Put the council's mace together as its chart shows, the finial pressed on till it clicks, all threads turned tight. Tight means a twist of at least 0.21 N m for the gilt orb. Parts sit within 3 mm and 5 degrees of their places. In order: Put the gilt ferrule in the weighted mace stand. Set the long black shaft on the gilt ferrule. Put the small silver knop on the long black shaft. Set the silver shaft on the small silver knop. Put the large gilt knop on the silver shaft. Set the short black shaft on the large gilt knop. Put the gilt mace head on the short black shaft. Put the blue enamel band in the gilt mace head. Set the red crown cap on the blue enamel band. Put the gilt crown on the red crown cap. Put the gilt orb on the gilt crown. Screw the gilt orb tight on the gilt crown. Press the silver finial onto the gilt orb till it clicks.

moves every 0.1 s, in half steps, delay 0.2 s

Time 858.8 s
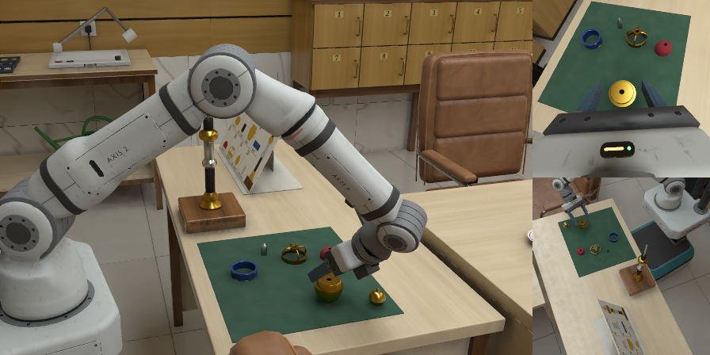C522 R529649493457571556580500561073e483547462

R500518500
R500508500
hold
hold
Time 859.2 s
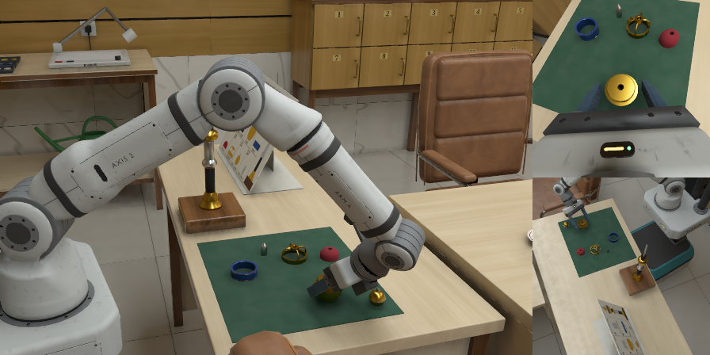C522 R529656493457571556580500561073e486551462

R500500500
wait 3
R498486502
R494468507
R485438519
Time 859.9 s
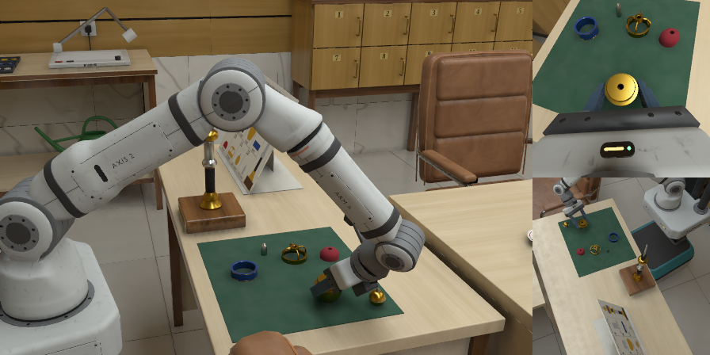C522 R529656493457571556580500561057e486551462

R474414533
R464398549
R456396562
R450398569
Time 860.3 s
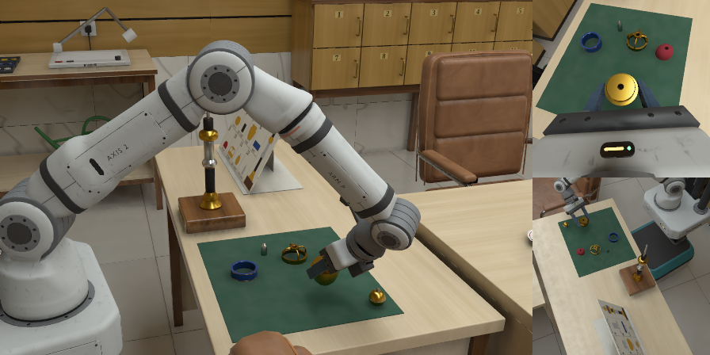C522 R526645497457571556580500560057e480543465

R445400572
R445402574
R444406576
R444408578
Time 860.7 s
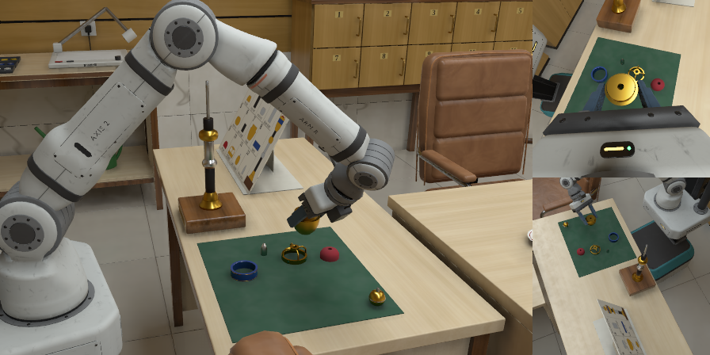C522 R516624511457571556580500561057e465528471

R442408577
R442406577
R444408578
R443410580
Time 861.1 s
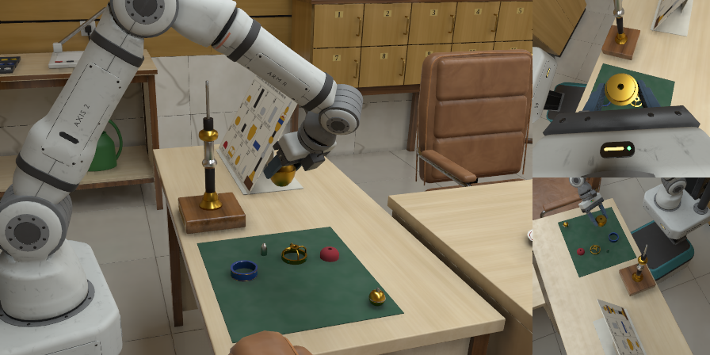C522 R504605527457571556580500561057e450518476

R441412581
R441412581
R441414581
R439418583
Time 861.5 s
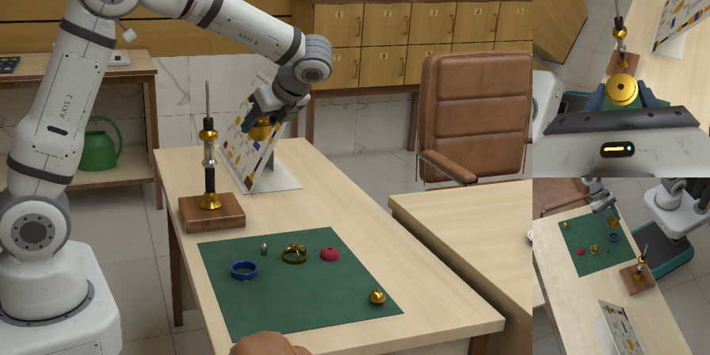C522 R492586544457571556580500561057e436512479

R436420586
R435428590
R434440592
R435464590
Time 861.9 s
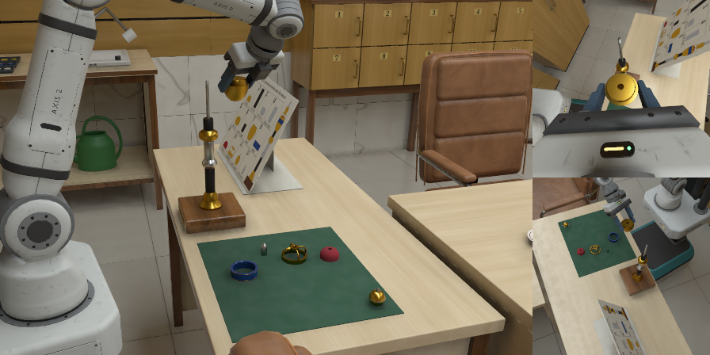C522 R479569562457571556579501561057e426509481

R441488581502502498500
R461510557
R479518530
R495514511
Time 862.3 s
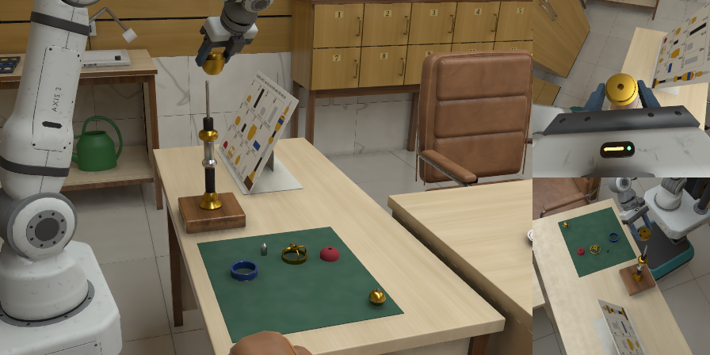C522 R465561580457571556580500561057e422509484

R499506504
hold
hold
R500508498
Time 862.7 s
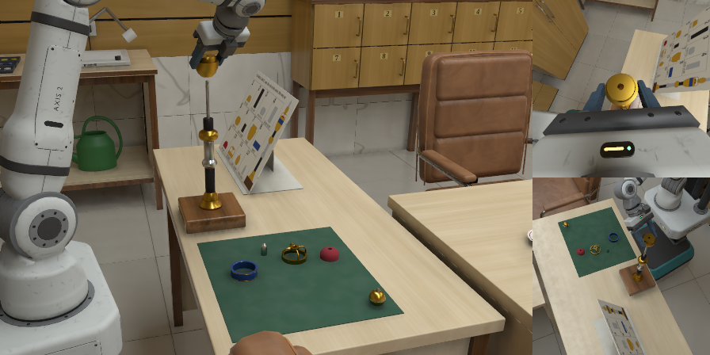C522 R462564585458571557580500560057e422509486

R500516498
R502522498
R502526498
R500540498
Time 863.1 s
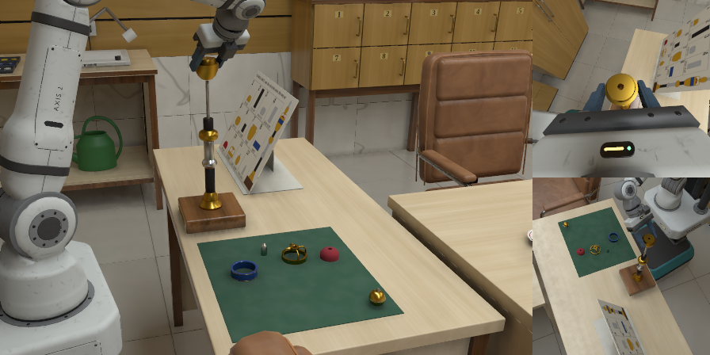C522 R462566584458571557580500560057e422509486

R500554500
R500572500
R500580500
R500570500
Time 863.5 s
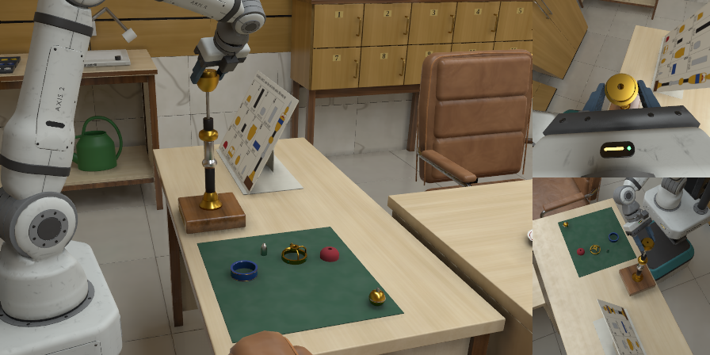C522 R462574584458571557580500560057e423510487

R500548500500500500514
R498524500
R498510498
hold
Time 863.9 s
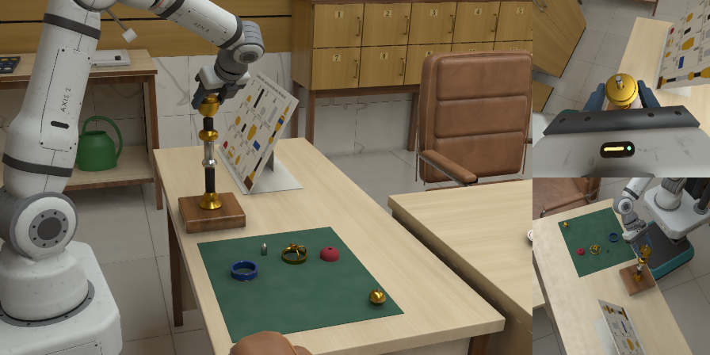C522 R462588584458571557580500560060e426511490

R500500500
hold
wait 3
R509496488
R518496473
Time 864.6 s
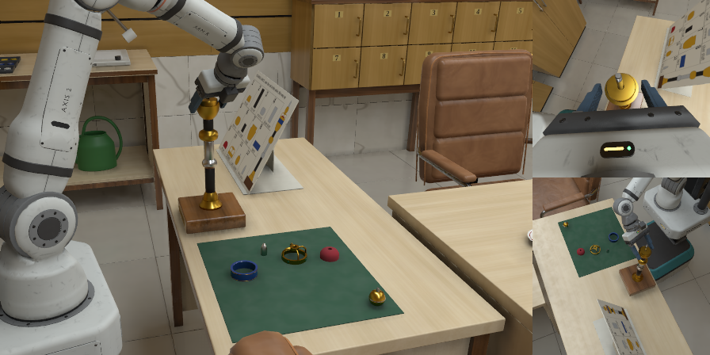C522 R462590584458571557580500560071e426511490

R530504447
R536520428
R537540416
R535556416
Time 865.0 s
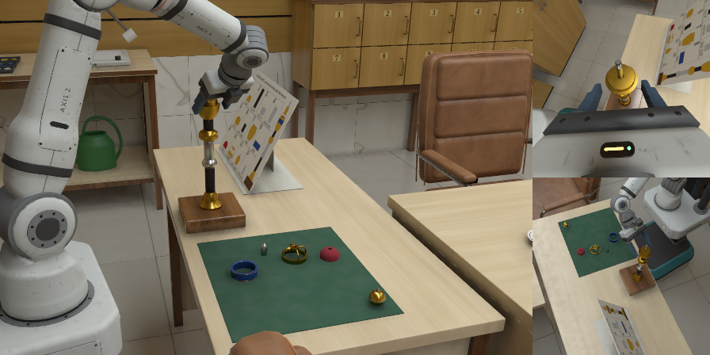C522 R466590579458571557580500560071e427511488

R532568419
R528572420
R525578424
R523580425
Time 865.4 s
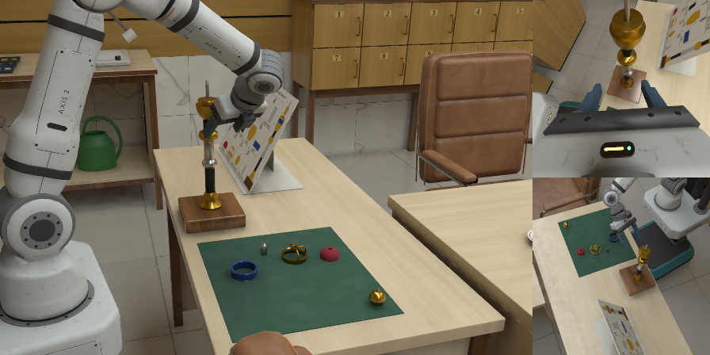C522 R473600561458570557580499560071e431511484

R522582427
R520582429
R520584429
R520584431498498500503
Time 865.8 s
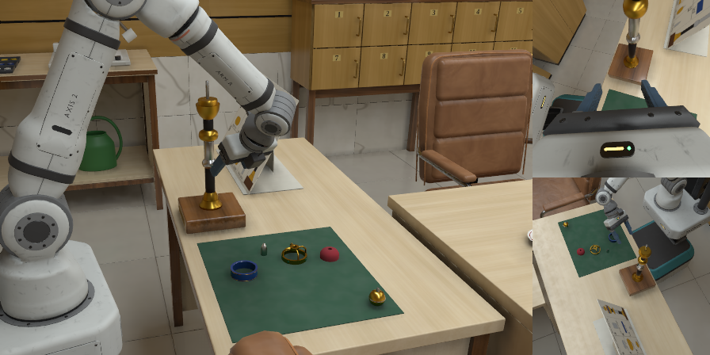C522 R478617545458570557580499560071e439514483

R520584431
R520584431500500500500
R517580432
R516574438
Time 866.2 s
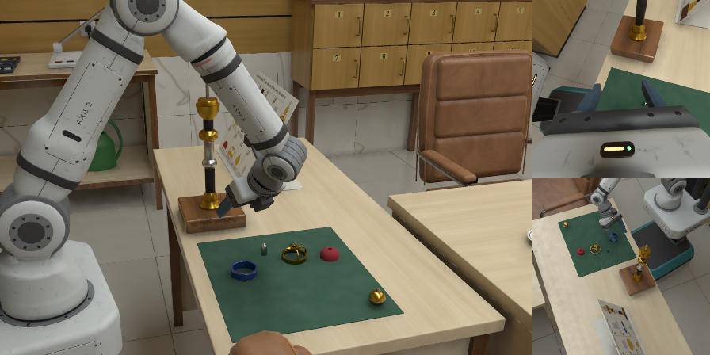C522 R482635531457571556580500561074e452520481

R512556454
R508536471
R505516487
R501504496
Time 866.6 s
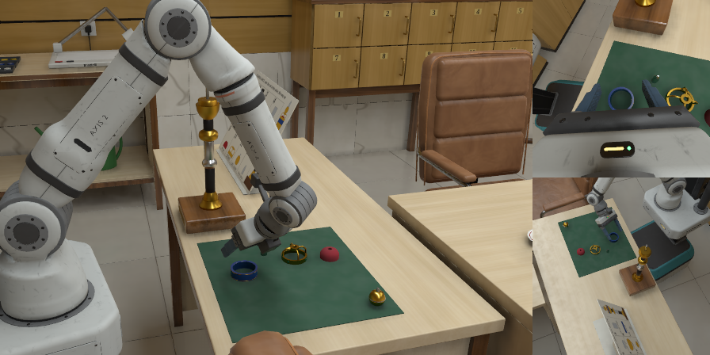C522 R486650518457570557580500560074e464528476

hold
hold
hold
R500506500
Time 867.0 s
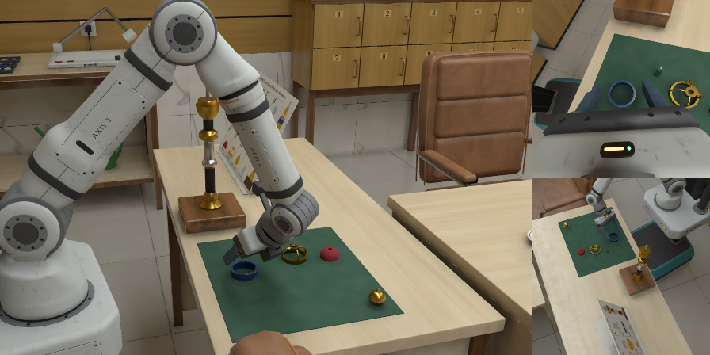C522 R486652516457571557580500560074e466529476

R498514500
R498526500
R500534500
R500534500
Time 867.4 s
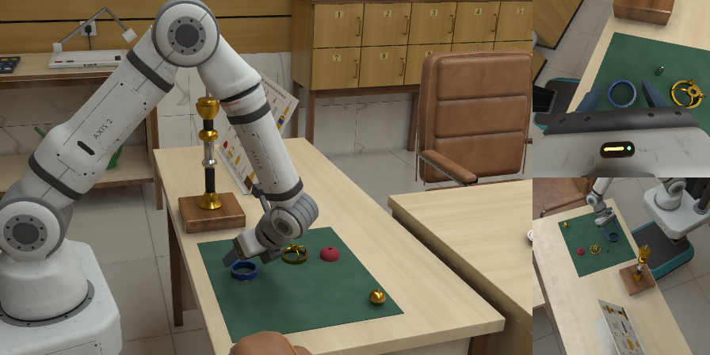C522 R486654516457571557580500560074e467530476

R500526500500500500473
R500514500
R500506500
hold
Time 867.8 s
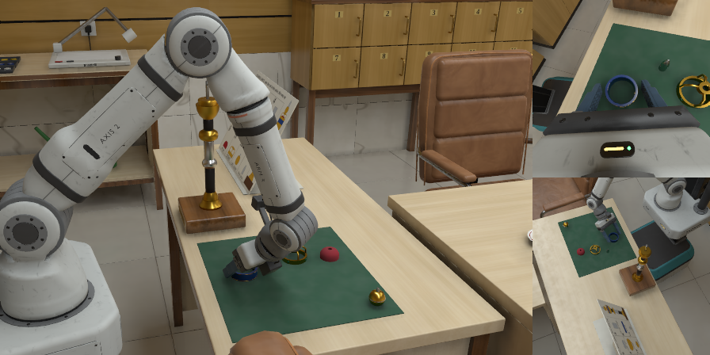C522 R486660516457570557580500560067e471534476

hold
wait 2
R500486500
R500466502
R496434509
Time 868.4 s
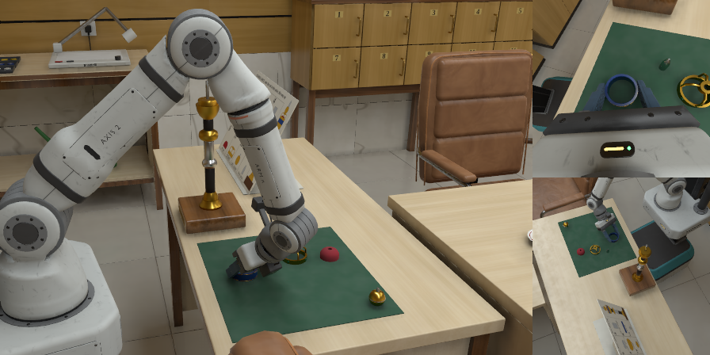C522 R486660516457570557580500560057e472535477

R492408519
R489388530
R484380544
R482378555
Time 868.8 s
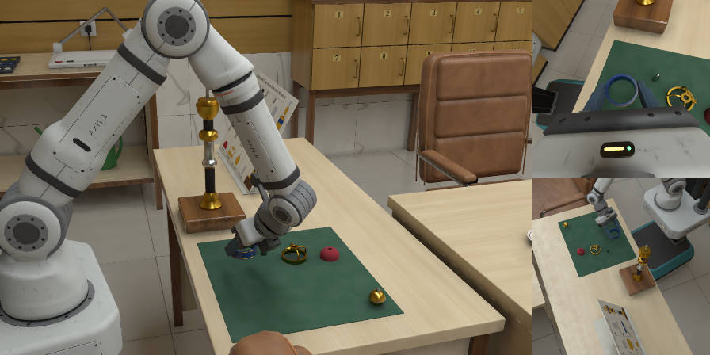C522 R485645519458571556580500560057e463527476

R478382563
R477386567
R476388571
R476390572
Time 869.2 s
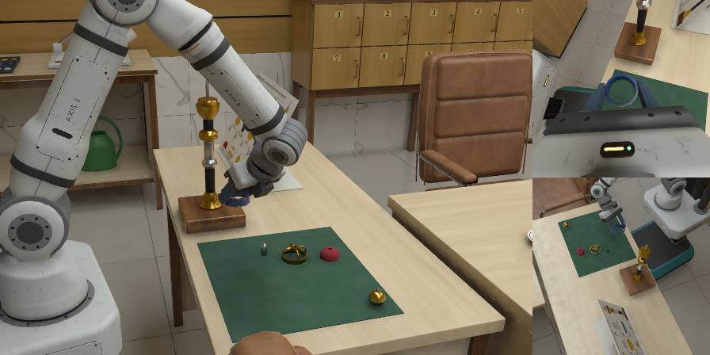C522 R481620531457571556580500560057e444515477

R475392574500500500500
R475392576
R472394578
R474396580
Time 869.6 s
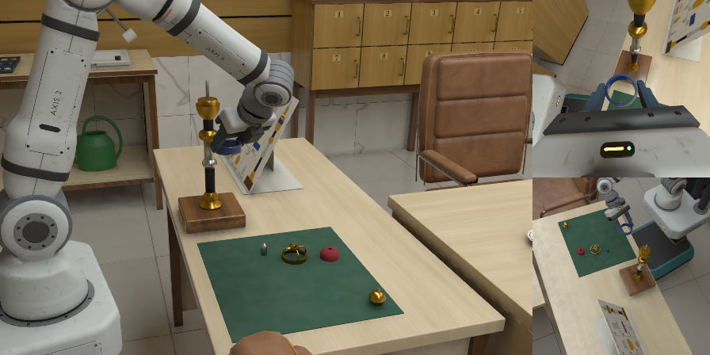C522 R476597546458571556580500560057e429510478

R474398582
R471402586
R470412590
R467442593
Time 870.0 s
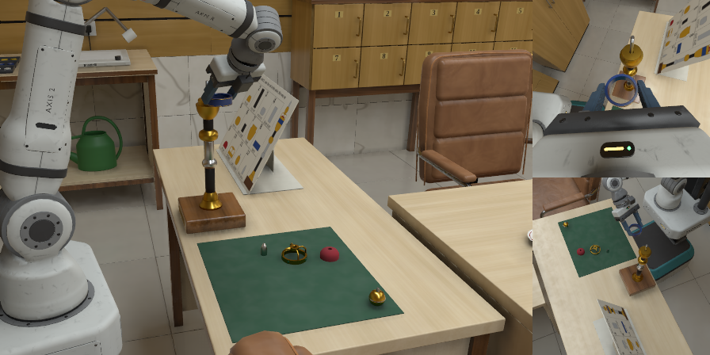C522 R470576563457571556580500561057e422508479

R468474589
R475504564
R484518533
R493516511
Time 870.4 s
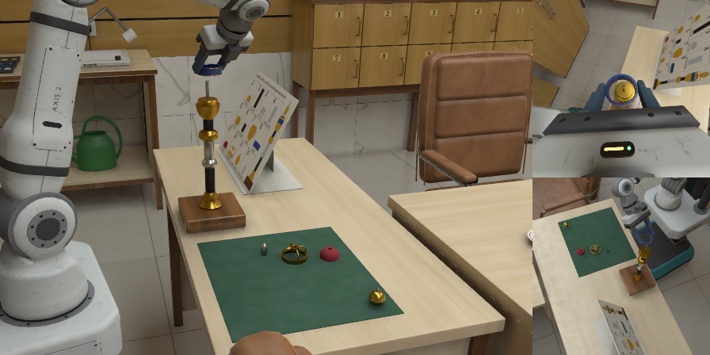C522 R463565582457571556579500561057e422509484

hold
hold
hold
R500512498
R500528498
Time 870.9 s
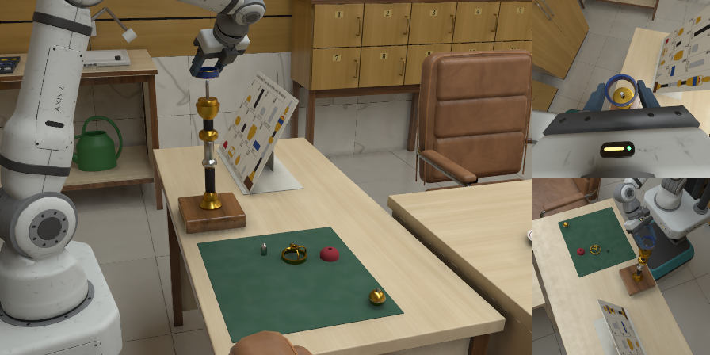C522 R462568585457571556580500560057e422509486

R500548500
R500560500
R500554500
R500538498
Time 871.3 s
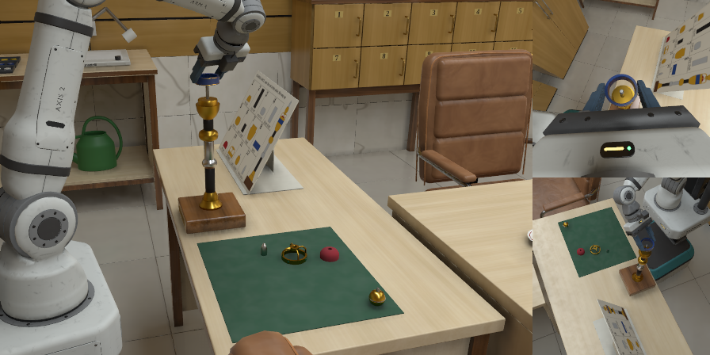C522 R462573585457571556580500560057e423510487

R500528498
R500522500500500500515
R500514500
R498506500
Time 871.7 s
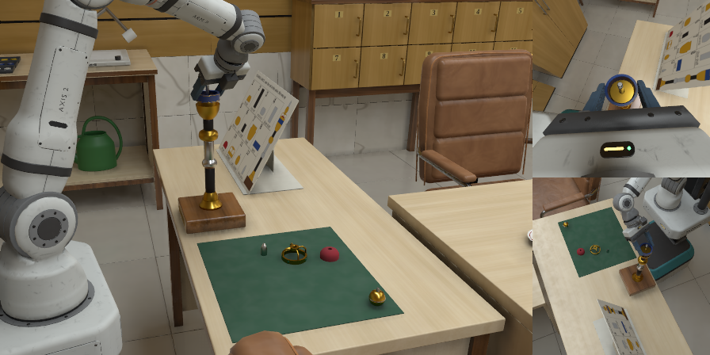C522 R462583584457571556580500560057e425510489

hold
R500500500
hold
hold
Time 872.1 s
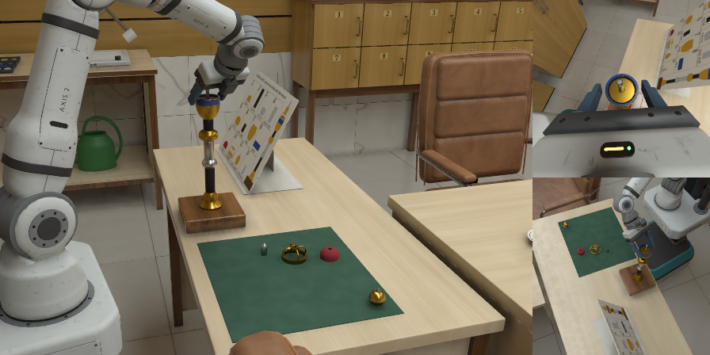C522 R462585584457571556580500560072e425511489

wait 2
R509496488
R522494474
R543502456500498500500
R562518444500498500497
R575538439500496500500
